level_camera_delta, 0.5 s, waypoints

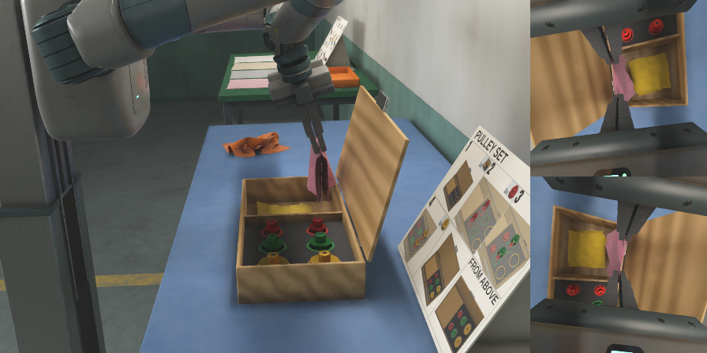R 102 381 1266, 27 95 14, 96 -27 2, 5. L 101 381 1361, 27 95 -13, -96 27 -2, 2. Base. Camera 1379, -1 33 94, 100 4 0

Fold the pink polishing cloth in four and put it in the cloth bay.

R515544500500500492501 L515544500500500492498 B500500500
